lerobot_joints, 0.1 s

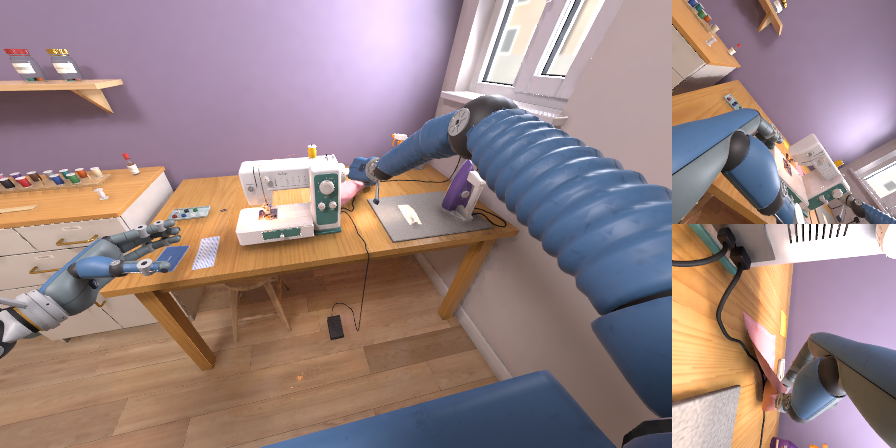R joints 105 10 12 53 7 13 -87, 1072 -384 844, 60 -56 -57, 71 71 5, 0, tips 27 63 197, 30 88 199, 12 72 101, -19 69 89. L joints 130 68 5 113 82 -46 -87, 631 341 940, 25 -97 -3, -97 -25 4, 154, tips 26 17 196, 37 -167 198, 7 -168 200, -22 -169 194. Torso joints 167. Camera 107 -15 1345, 78 -16 -60, -20 -98 0
{"right_j1.pos": 105.1, "right_j2.pos": 10.1, "right_j3.pos": 12.4, "right_j4.pos": 53.1, "right_j5.pos": 7.3, "right_j6.pos": 12.6, "right_j7.pos": -87.4, "right_grip.pos": 0, "right_thumb_x.pos": 27.2, "right_thumb_y.pos": 62.6, "right_thumb_z.pos": 196.6, "right_index_x.pos": 30.4, "right_index_y.pos": 88.0, "right_index_z.pos": 199.4, "right_middle_x.pos": 11.6, "right_middle_y.pos": 72.2, "right_middle_z.pos": 101.1, "right_ring_x.pos": -18.5, "right_ring_y.pos": 68.8, "right_ring_z.pos": 89.4, "left_j1.pos": 129.7, "left_j2.pos": 67.9, "left_j3.pos": 5.4, "left_j4.pos": 112.5, "left_j5.pos": 82.0, "left_j6.pos": -46.2, "left_j7.pos": -87.4, "left_grip.pos": 100, "left_thumb_x.pos": 26.5, "left_thumb_y.pos": 17.3, "left_thumb_z.pos": 196.4, "left_index_x.pos": 37.1, "left_index_y.pos": -167.0, "left_index_z.pos": 198.5, "left_middle_x.pos": 7.0, "left_middle_y.pos": -167.7, "left_middle_z.pos": 199.6, "left_ring_x.pos": -22.0, "left_ring_y.pos": -168.6, "left_ring_z.pos": 193.7, "t1.pos": 167.1}

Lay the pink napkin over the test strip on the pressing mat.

{"right_j1.pos": 107.0, "right_j2.pos": 12.5, "right_j3.pos": 13.8, "right_j4.pos": 57.7, "right_j5.pos": 5.1, "right_j6.pos": 14.8, "right_j7.pos": -87.7, "right_grip.pos": 0, "right_thumb_x.pos": 27.4, "right_thumb_y.pos": 69.1, "right_thumb_z.pos": 194.6, "right_index_x.pos": 31.5, "right_index_y.pos": 80.7, "right_index_z.pos": 197.1, "right_middle_x.pos": 11.5, "right_middle_y.pos": 72.3, "right_middle_z.pos": 100.7, "right_ring_x.pos": -18.5, "right_ring_y.pos": 69.3, "right_ring_z.pos": 89.7, "left_j1.pos": 129.7, "left_j2.pos": 68.0, "left_j3.pos": 5.4, "left_j4.pos": 112.5, "left_j5.pos": 82.0, "left_j6.pos": -46.2, "left_j7.pos": -87.4, "left_grip.pos": 100, "left_thumb_x.pos": 26.4, "left_thumb_y.pos": 17.3, "left_thumb_z.pos": 196.4, "left_index_x.pos": 37.1, "left_index_y.pos": -167.0, "left_index_z.pos": 198.5, "left_middle_x.pos": 7.0, "left_middle_y.pos": -167.6, "left_middle_z.pos": 199.6, "left_ring_x.pos": -22.1, "left_ring_y.pos": -168.6, "left_ring_z.pos": 193.7, "t1.pos": 167.1}
